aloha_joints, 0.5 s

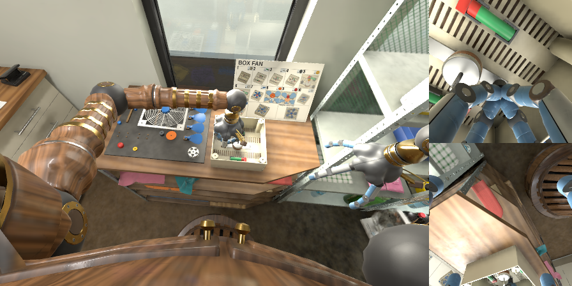R joints -69 -55 90 144 73 -109 -74, 366 -420 213, 9 15 -99, -25 96 12, 195, tips 0 -110 179, 109 0 179, 0 109 179, -109 0 179. L joints 25 67 -102 105 65 -89 73, 554 -6 54, 0 7 -100, -98 19 2, 6, tips 0 14 178, 11 1 178, 0 -12 178, -11 1 178. Torso joints 413. Base. Head 6 60. Camera 101 4 820, 49 5 -87, 10 -100 0
[0.440, 1.177, -1.783, 1.835, 1.127, -1.550, 1.269, 0.03, 0.000, 0.014, 0.178, 0.011, 0.001, 0.178, 0.000, -0.012, 0.178, -0.011, 0.001, 0.178, -1.212, -0.967, 1.574, 2.513, 1.279, -1.900, -1.300, 1.00, 0.000, -0.110, 0.179, 0.109, 0.000, 0.179, 0.000, 0.109, 0.179, -0.109, 0.000, 0.179, 0.413, 0.000, 0.000, 0.000, 0.098, 1.050]

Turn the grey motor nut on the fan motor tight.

[0.461, 1.072, -1.715, 1.833, 1.037, -1.639, 1.899, 0.00, 0.000, 0.012, 0.177, 0.008, 0.000, 0.177, 0.000, -0.008, 0.176, -0.009, 0.000, 0.176, -1.213, -0.967, 1.575, 2.513, 1.280, -1.900, -1.299, 1.00, 0.000, -0.110, 0.179, 0.109, 0.000, 0.179, 0.000, 0.109, 0.179, -0.109, 0.000, 0.179, 0.412, 0.000, 0.000, 0.000, 0.096, 1.050]
